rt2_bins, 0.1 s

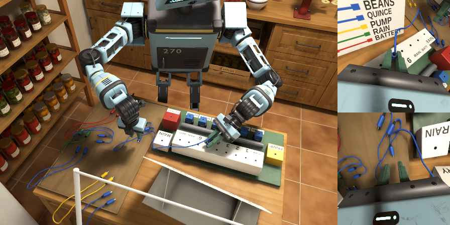R 575 -213 84, -16 6 -99, 28 96 1, 24. L 637 96 114, 33 -70 -63, -90 -44 1, 13. Base. Camera 1311 -75 1023, -68 0 -73, 0 100 1

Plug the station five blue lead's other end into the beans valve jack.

0 123 130 116 128 128 130 200 128 128 127 128 128 128 254 128 128 128
